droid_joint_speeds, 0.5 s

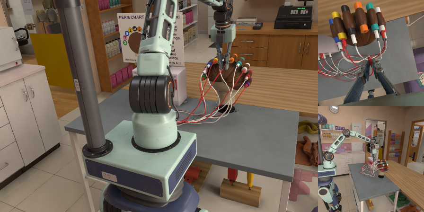R joints -15 35 -30 81 21 59 -19, 630 -44 304, 17 0 -99, 1 -100 0, 12. Torso joints 427. Base. Camera -581 -360 702, 79 44 -43, 45 -89 -8

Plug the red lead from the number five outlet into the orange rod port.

[0.18, 0.33, 0.06, -0.64, 0.06, 0.29, 0.07, 1.00, 0.000, 0.000, 0.000, 0.000]
